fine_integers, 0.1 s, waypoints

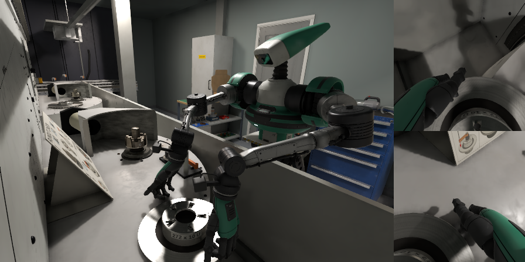R 606 14 975, 11 50 -86, 30 -84 -45, 0, tips 65 95 80, 23 80 105, 5 84 111, -13 78 106, -32 68 91. L 617 208 989, 21 -60 -77, 1 -79 62, 0, tips 64 -96 80, 23 -80 105, 5 -81 110, -14 -79 106, -31 -68 91. Base. Camera 889 532 1415, -58 -75 -31, -80 61 2
60609,1448,97491,-25999,-3611,-2471,0,6464,9526,7981,2306,8040,10476,514,8426,11115,-1288,7818,10579,-3152,6834,9084,61671,20836,98949,24683,1047,2526,0,6424,-9556,7973,2264,-7983,10457,488,-8119,10969,-1354,-7878,10559,-3149,-6837,9084,0,0,0

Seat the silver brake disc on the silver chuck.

60718,1557,97359,-26029,-3674,-2474,0,6468,9549,7944,2288,8082,10565,518,8431,11109,-1264,7755,10608,-3154,6812,9074,61461,20772,97692,23937,916,2797,0,6405,-9597,8008,2261,-7997,10461,444,-8436,11111,-1355,-7801,10624,-3156,-6923,9132,-7,-24,-8
